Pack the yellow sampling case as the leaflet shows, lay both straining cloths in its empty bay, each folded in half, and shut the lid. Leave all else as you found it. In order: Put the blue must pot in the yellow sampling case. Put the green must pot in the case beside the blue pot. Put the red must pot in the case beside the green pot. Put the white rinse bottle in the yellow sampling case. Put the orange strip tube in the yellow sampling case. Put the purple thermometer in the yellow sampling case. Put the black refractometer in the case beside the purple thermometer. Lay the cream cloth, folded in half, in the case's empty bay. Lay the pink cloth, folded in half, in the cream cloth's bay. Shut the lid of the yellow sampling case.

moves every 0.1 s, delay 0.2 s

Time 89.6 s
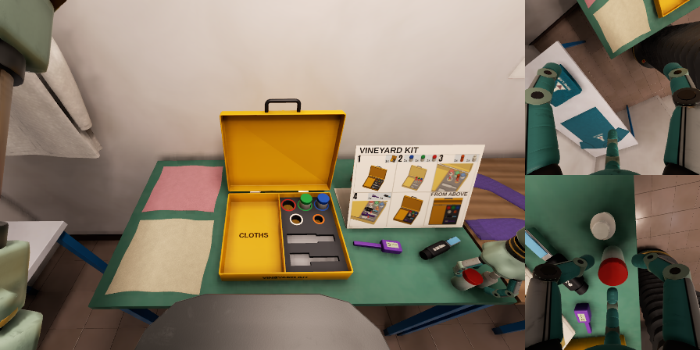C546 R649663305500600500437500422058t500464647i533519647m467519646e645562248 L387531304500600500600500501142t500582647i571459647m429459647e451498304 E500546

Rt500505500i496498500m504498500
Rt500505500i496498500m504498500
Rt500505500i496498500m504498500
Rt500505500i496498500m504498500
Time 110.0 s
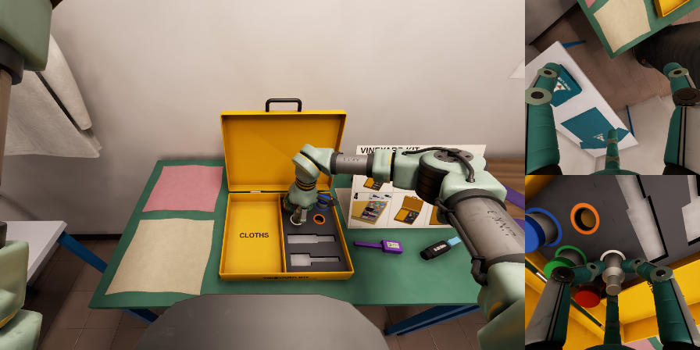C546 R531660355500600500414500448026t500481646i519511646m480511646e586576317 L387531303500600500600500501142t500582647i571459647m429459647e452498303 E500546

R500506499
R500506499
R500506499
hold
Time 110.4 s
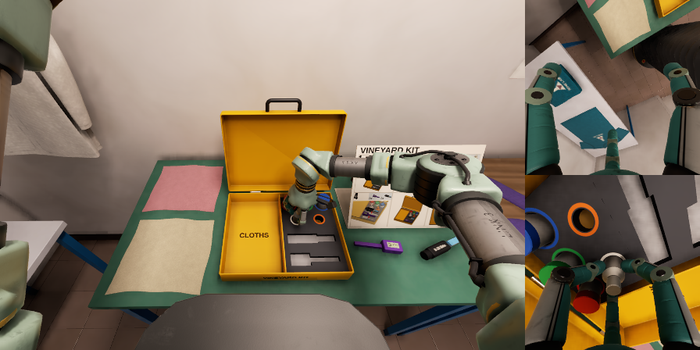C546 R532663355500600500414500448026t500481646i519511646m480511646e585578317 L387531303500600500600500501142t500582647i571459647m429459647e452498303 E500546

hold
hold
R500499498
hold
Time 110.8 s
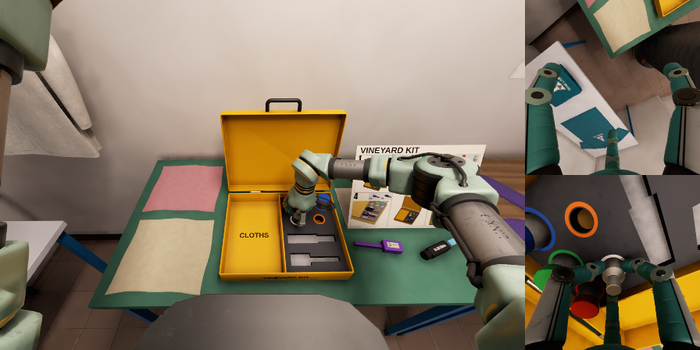C546 R532665355500600500414500448026t500481646i519511646m480511646e585579316 L387531303500600500600500501142t500582647i571459647m429459647e452498303 E500546

hold
R501499499t500506498i493496497m507495497
Rt500501499i498499499m502499499
Rt500499500i501501500m499501500
R500496499t500498500i502501500m498501500
R500490499t500497500i503502500m497502500
R500481499t500493500i504503500m496502500e501485503
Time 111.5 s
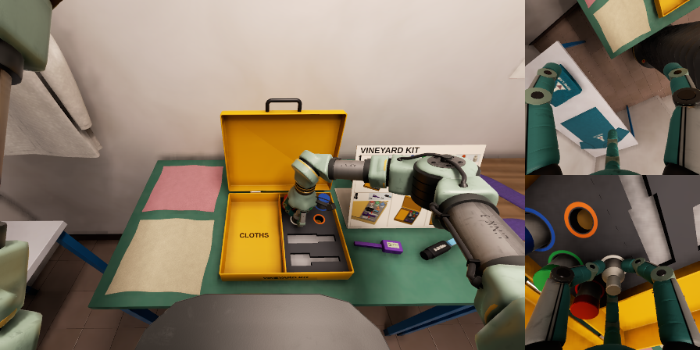C546 R532665355500600500414500448029t500479647i520511646m479512646e585579316 L387531303500600500600500501142t500582647i571459647m429459647e452498303 E500546

R500466499t500488500i508505500m491505500e503478504
R500453499m494504500e506469504
R500441499
R500435498
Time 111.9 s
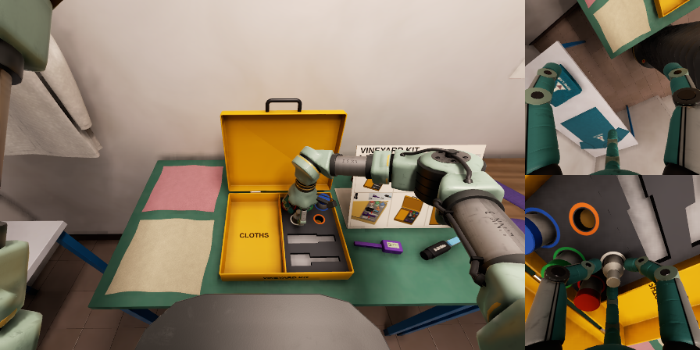C546 R532660355500600500414500448041t500472647i524514647m475514646e586575317 L387531303500600500600500501142t500582647i571459647m429459647e452498303 E500546

R500431497
R501431494
R501436484
R501444471
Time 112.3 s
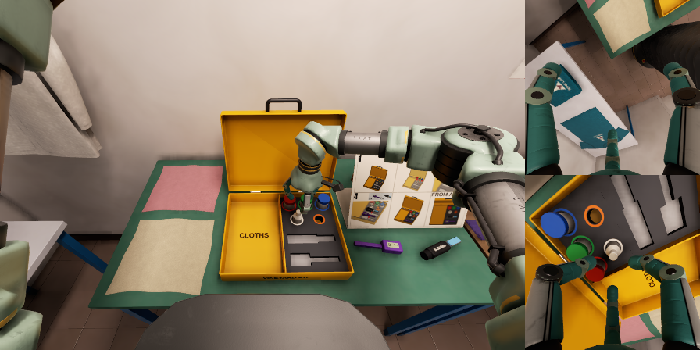C546 R532640355500600501414500448051t500466647i529517647m471517646e589563318 L387531303500600500600500501142t500582647i571459647m429459647e452498303 E500546

R501458455499500500500
R501473443
R502486434
R502493431
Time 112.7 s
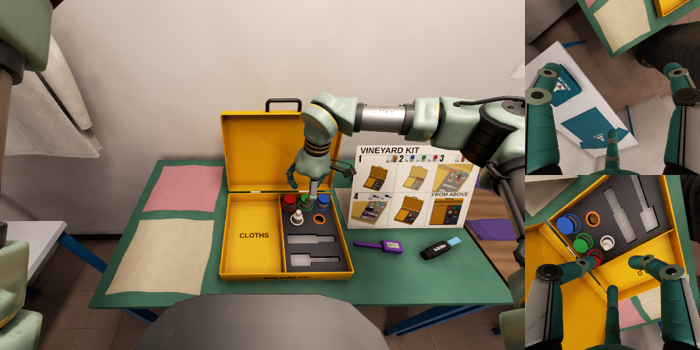C546 R532621347500600501414500448051t500466647i529517647m471517646e594551315 L387531303500600500600500501142t500582647i571459647m429459647e452498303 E500546

R501497430
R501499431
R501499441
R501499457
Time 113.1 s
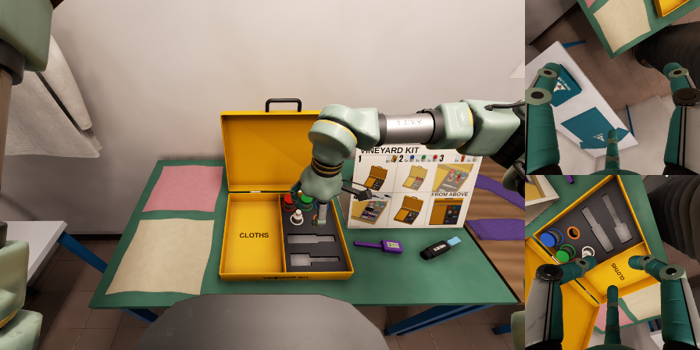C546 R532618326500600500414500448051t500466647i529517647m471517646e600550312 L387531303500600500600500501142t500582647i571459647m429459647e452498303 E500546

R500499493e500498500
R499499528
R499499555
R499500566
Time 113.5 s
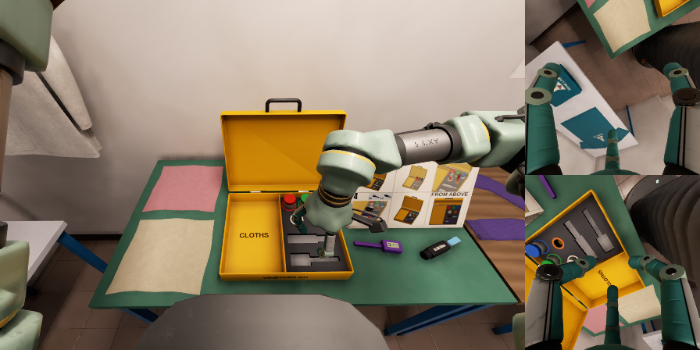C546 R533618311500600500414500448051t500466647i529517647m471517646e602551312 L387531303500600500600500501142t500582647i571459647m429459647e452498303 E500546

R499503568
R499507565
R500517556
R500527546
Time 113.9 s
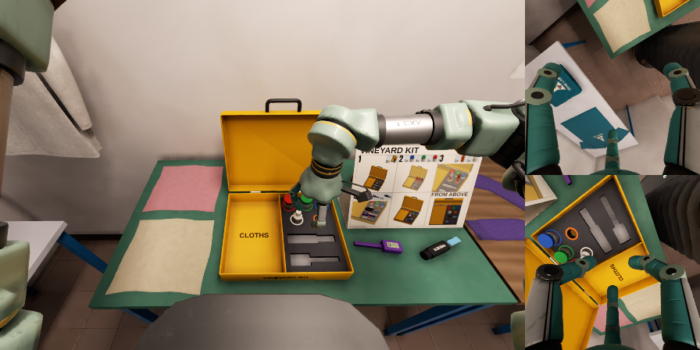C546 R532618330500600499414500448051t500466647i529517647m471517646e599549313 L387531304500600500600500501142t500582647i571459647m429459647e452498303 E500546

R500530529
R500527515
R501517505
hold
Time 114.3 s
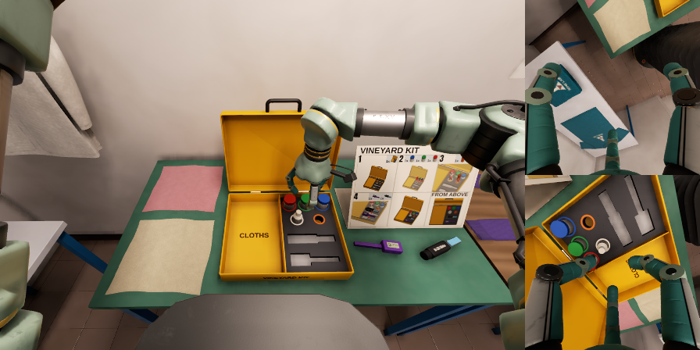C546 R532626347500600499414499448051t500466647i529517647m471517646e594554316 L387531303500600500600500501142t500582647i571459647m429459647e452498303 E500546

R500502499
hold
hold
hold
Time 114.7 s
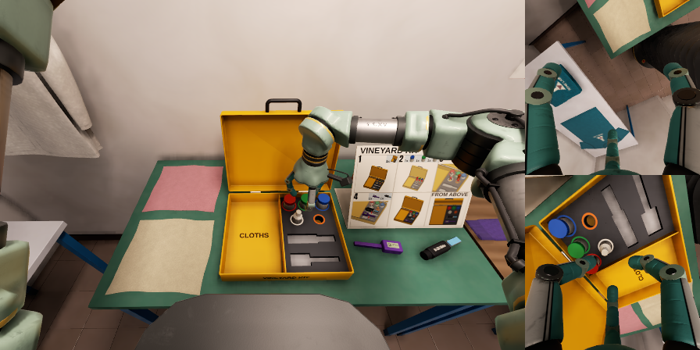C546 R532630349500600499414500448051t500466647i529517647m471517646e593557316 L387531303500600500600500501142t500582647i571459647m429459647e452498303 E500546

B499498503
B497494510
R501498498 B495487522
B492480534
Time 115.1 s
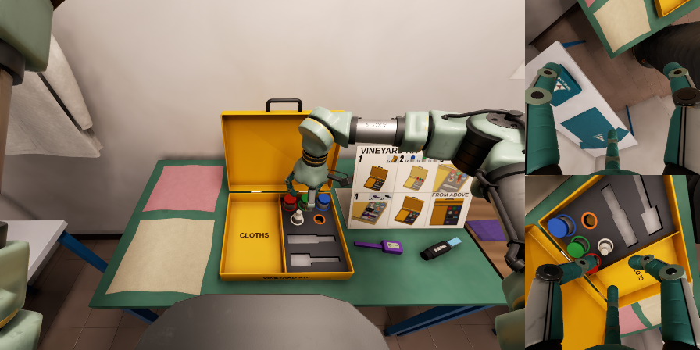C546 R532631349500600500414500448051t500466647i529517647m471517646e593557316 L387531303500600500600500501142t500582647i571459647m429459647e452498303 E500546

B489473544
B486468553
B485463562
B484458569
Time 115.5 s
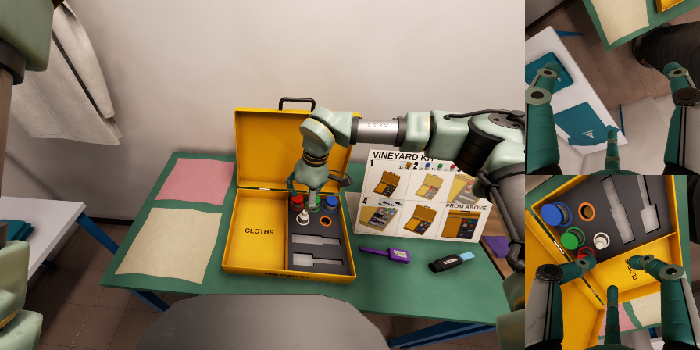C546 R532630348500600500414500448051t500466647i529517647m471517646e594557314 L388531303500600500600500501142t500582647i571459647m429459647e453498304 E500546

B483455574
B482453577
B482452579
B482452579
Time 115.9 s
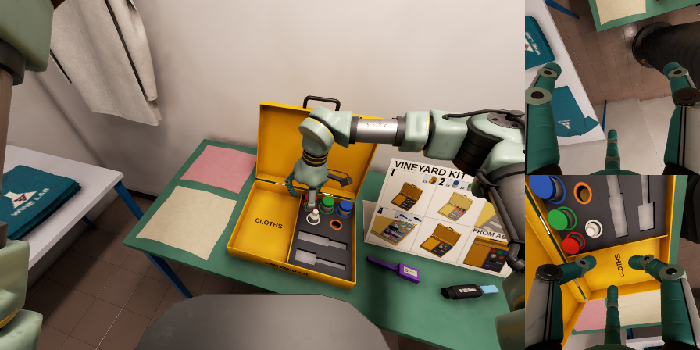C546 R532630349500600500414500448051t500466647i529517647m471517646e594557315 L387531303500600500600500501142t500582647i571459647m429459647e452498306 E500546

B483454576
B483456572
B484459567
B486464561
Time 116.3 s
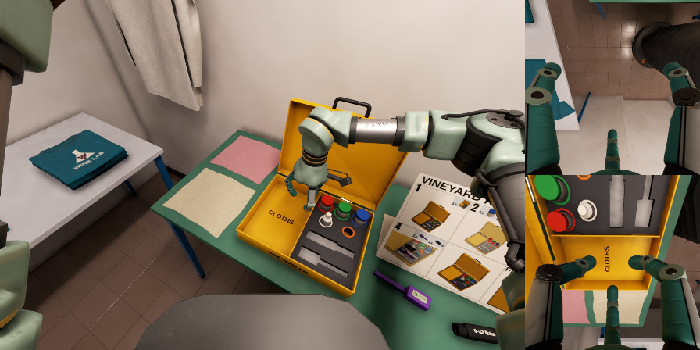C546 R532630349500600500414500448051t500466647i529517647m471517646e593557316 L387531304500600500600500501142t500582647i571459647m429459647e451498306 E500546

B488469552
B490475543
B492481532
B495488520
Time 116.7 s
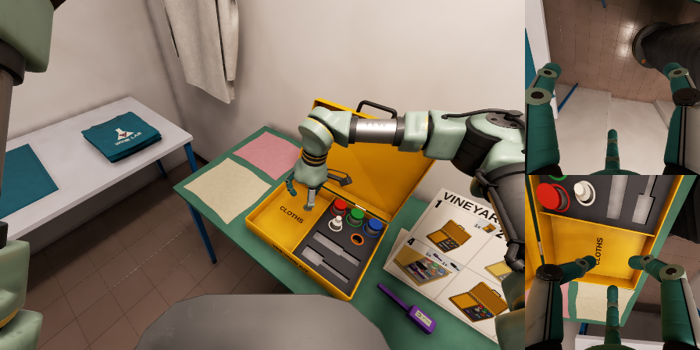C546 R531630349500600500414500448051t500466647i529517647m471517646e592557316 L387531304500600500600500501142t500582647i571459647m429459647e451498305 E500546

B497495509
hold
hold
hold
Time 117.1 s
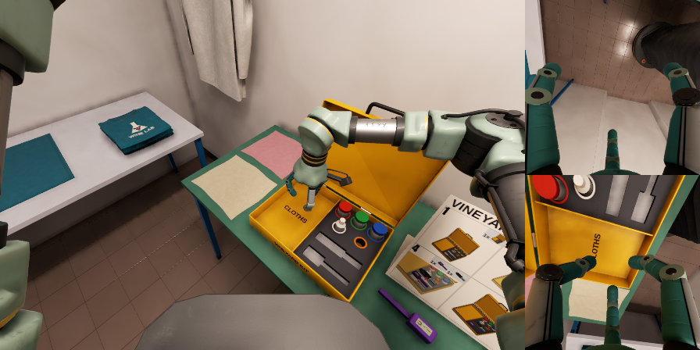C546 R531631349500600500414500448051t500466647i529517647m471517646e592557317 L387531304500600500600500501142t500582647i571459647m429459647e451498304 E500546

hold
hold
hold
hold
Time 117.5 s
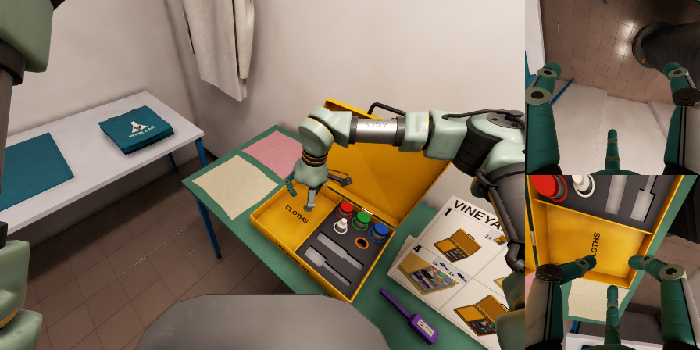C546 R532630349500600500414500448051t500466647i529517647m471517646e593557316 L387531303500600500600500501142t500582647i571459647m429459647e452498303 E500546

hold
hold
R512495497500501500500t500497500i503502500m497502500
R527490495500502500500t500494500i506503500m495503500
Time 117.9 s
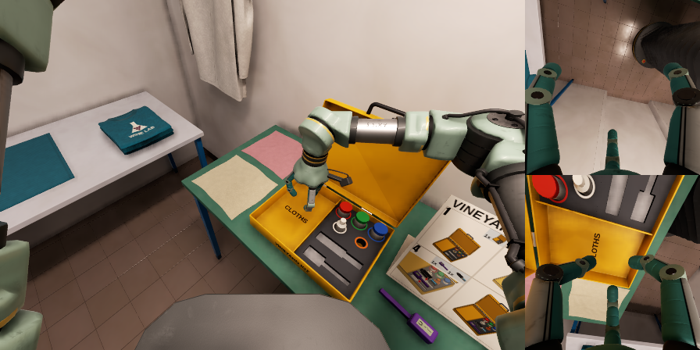C546 R532630349500600500414500448051t500466647i529517647m471517646e593557316 L387531303500600500600500501142t500582647i571459647m429459647e452498303 E500546

R545485492500503500500i505503500
R556482490500503500500
R563480488500504500500
R566479488500504500500m499500500
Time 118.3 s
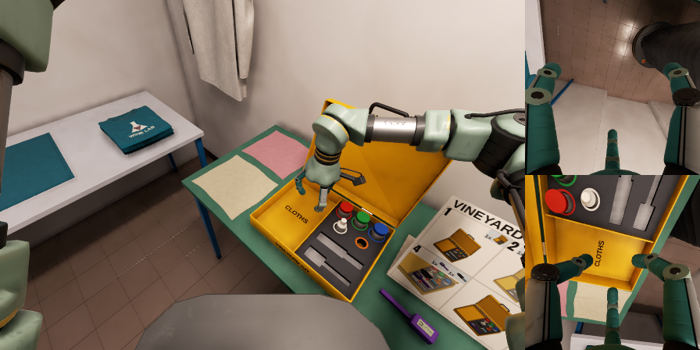C546 R541627347500600500413500450062t500461647i534520647m467520646e599555313 L387531303500600500600500501142t500582647i571459647m429459647e452498303 E500546

R566478488501504500500
R565479489501504500500
R565479489500504500500
R565479489500504500500
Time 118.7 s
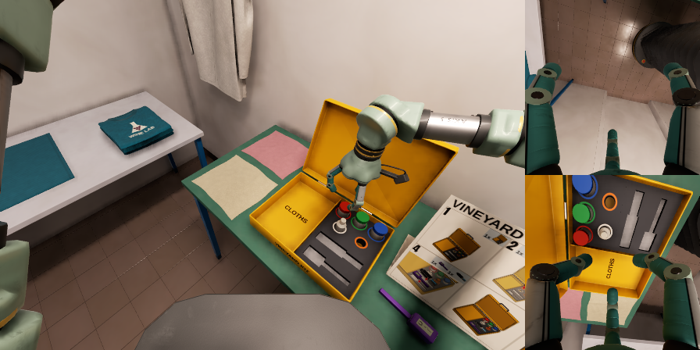C546 R562621344500600501411500454063t500460647i534520647m466520646e615551302 L387531303500600500600500501142t500582647i571459647m429459647e451498303 E500546

R565479488500504500500
R565479488500505500500
R565479488501505500500
R565479489501505500500
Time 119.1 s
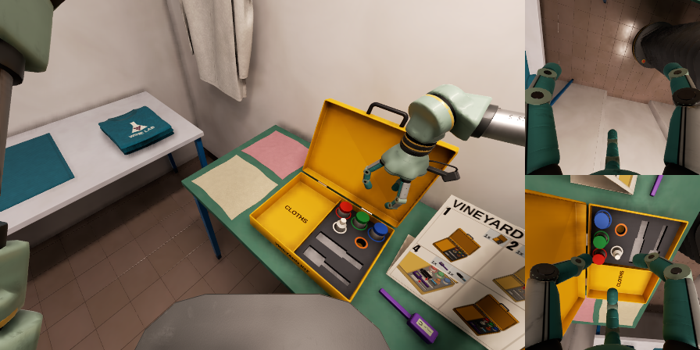C546 R584614341499600501409500458063t500460647i534520647m466520646e628548288 L387531303500600500600500501142t500582647i571459647m429459647e451498303 E500546

R565480488501504500500
R565481488500504501500
R566484487500505501500e513498470
R566487488500506501500e510498475
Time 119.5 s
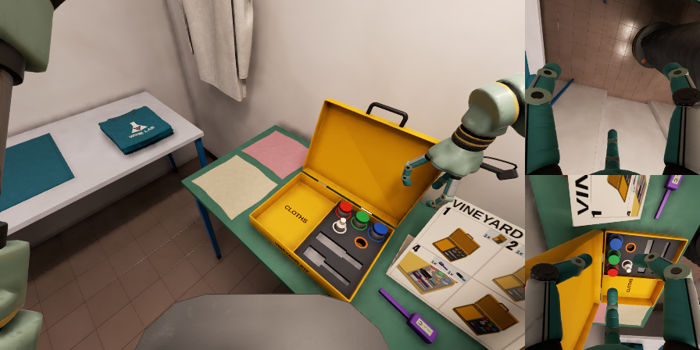C546 R606608338498600502407499463063t500460647i534520647m466520646e636547274 L387531304500600500600500501142t500582647i571459647m429459647e451498303 E500546

R567493491499507501500
R566500496498508501500
R561513503497510501500
R554528509497513500500
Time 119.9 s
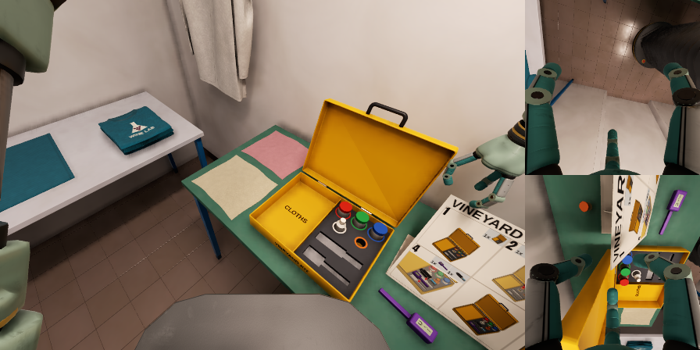C546 R628605335496600501405497470063t500460647i534520647m466520646e640547265 L387531304500600500600500501142t500582647i571459647m429459647e451498304 E500546

R544542511498514499500
R536552510498515498500
R528559504499515497500
R521563499500515496500
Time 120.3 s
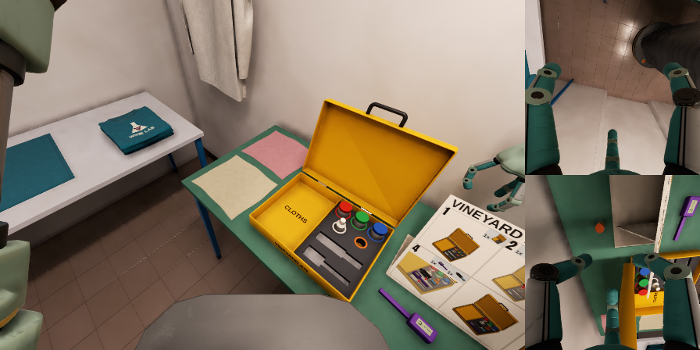C546 R646615338495600498401495484063t500460647i534520647m466520646e639549268 L387531304500600500600500501142t500582647i571459647m429459647e451499303 E500546

R515565495502514496500
R510564494502513497500
R506557494502509498500
R502547496
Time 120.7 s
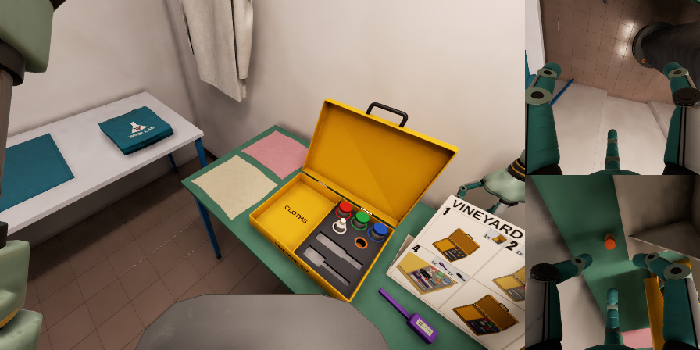C546 R654636338499600498400499500063t500460647i534520647m466520646e637558272 L387531303500600500600500501142t500582647i571459647m429459647e451498303 E500546

R500530498501502499500
hold
hold
hold
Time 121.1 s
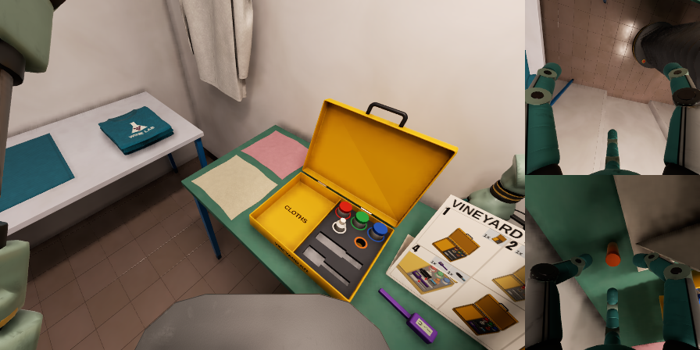C546 R655652338500600500400500506063t500460647i534520647m466520646e635565275 L387531304500600500600500501142t500582647i571459647m429459647e451498303 E500546

hold
hold
hold
hold
R497498499
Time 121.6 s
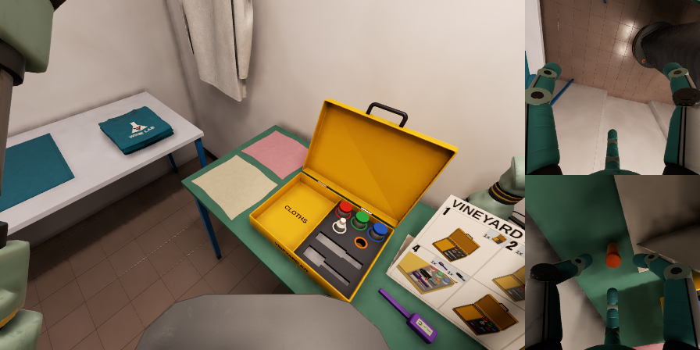C546 R655652338500600500400500507063t500460647i534520647m466520646e635566275 L387531304500600500600500501142t500582647i571459647m429459647e451498303 E500546

hold
hold
hold
R499503498t500504500i496498500m503498500
R499509498t500505500m504498500
